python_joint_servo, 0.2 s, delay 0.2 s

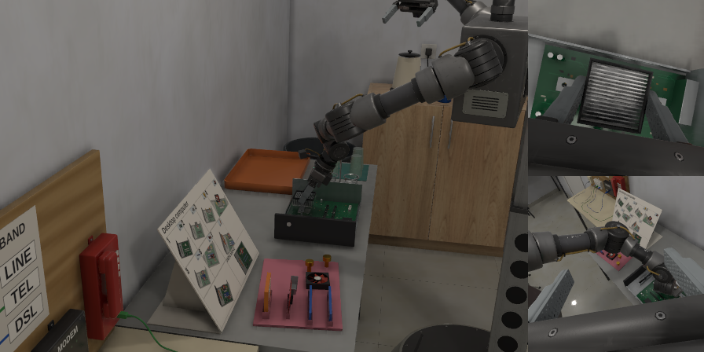R joints 123 30 -67 142 -51 -2 -27, 332 25 668, 26 83 -50, 95 -30 -1, 110. L joints 61 14 -94 74 -57 -50 -28, 593 124 75, 46 11 -88, 23 -97 0, 70. Torso joints 860. Base. Camera -127 1975 893, 40 -85 -35, -90 -43 1
right.servo_j([2.154, 0.527, -1.169, 2.476, -0.899, -0.035, -0.469])
right.gripper.move(0.110)
left.servo_j([1.065, 0.237, -1.648, 1.291, -0.989, -0.871, -0.491])
left.gripper.move(0.070)
torso.move(0.860)
base.move(0.000, 0.000, 0.000)

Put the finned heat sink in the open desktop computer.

right.servo_j([2.154, 0.527, -1.169, 2.477, -0.899, -0.035, -0.468])
left.servo_j([1.060, 0.240, -1.653, 1.293, -0.979, -0.873, -0.495])
left.gripper.move(0.060)
